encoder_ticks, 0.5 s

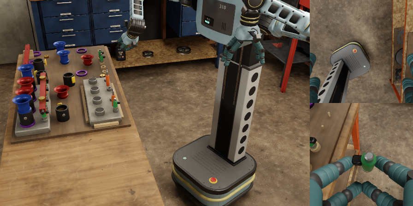R joints 103 69 -124 123 -115 108 66, 352 -412 958, -12 -66 -74, -98 18 0, 24, tips 18 -17 132, 19 23 132, -19 7 128, -19 -6 128. L joints 129 82 -99 117 -70 114 9, 355 352 1170, 0 0 -100, 87 -50 0, 112, tips 19 66 131, 19 -66 131, -19 -66 131, -19 66 131. Torso joints 733. Base. Camera 1295 1037 1702, -52 -66 -54, -79 62 1
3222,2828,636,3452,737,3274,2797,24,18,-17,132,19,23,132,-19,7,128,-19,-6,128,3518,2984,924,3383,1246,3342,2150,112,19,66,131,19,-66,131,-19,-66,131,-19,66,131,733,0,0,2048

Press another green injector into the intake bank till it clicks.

3225,2834,636,3461,736,3278,2800,8,18,-6,128,21,5,126,-19,3,126,-19,-2,125,3521,2990,927,3390,1249,3346,2152,112,19,66,131,19,-66,131,-19,-66,131,-19,66,131,733,119,20,2024
